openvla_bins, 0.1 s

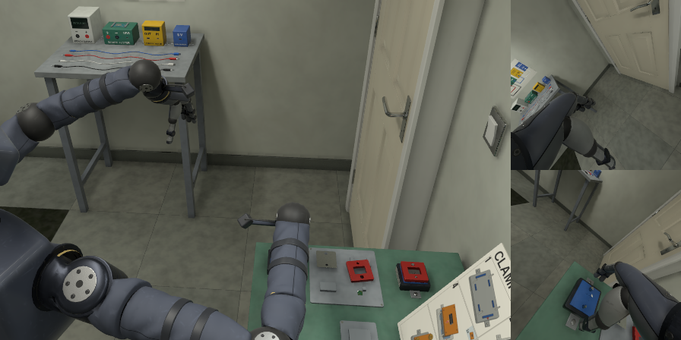R 69 200 1203, 0 81 58, 6 -58 81, 84, tips 15 -2 125, 24 97 125, 7 96 125, -10 40 65, -21 39 58. L -198 -111 1304, -1 81 58, -40 53 -75, 96, tips 15 12 123, 21 -106 124, 4 -106 125, -13 -107 122, -28 -104 102. Base. Camera 916, 0 -81 -59

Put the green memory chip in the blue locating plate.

128 127 127 128 128 128 224 128 128 128 128 128 128 128 128 128 128 128 128 128 128 128 128 128 128 128 128 128 255 128 128 128 128 128 128 128 128 128 128 128 128 128 128 128 128 128 128
